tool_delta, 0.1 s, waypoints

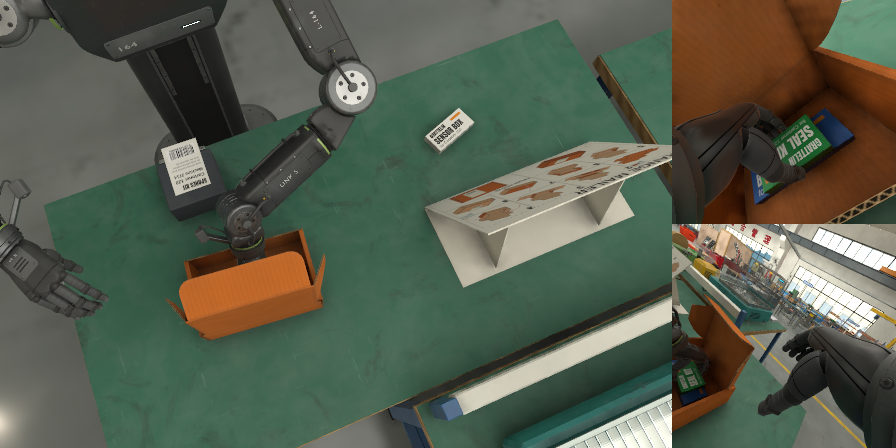R -380 826 167, 43 90 -12, 66 -40 -64, 74, tips 12 -4 105, 18 83 106, 3 83 106, -11 83 103, -23 82 89. L -164 1090 215, -5 100 -1, -28 0 96, 52, tips 13 -7 105, 18 -72 105, 3 -72 105, -10 -72 102, -23 -68 92. Base. Camera 1927, 0 95 30, 100 0 0

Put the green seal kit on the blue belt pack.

R501500500500500500499t500500500i500500500m500499500r500500500l500501500 L498501501501500500486t500476497i499513499m501509499r499504500l500500500 B500500500
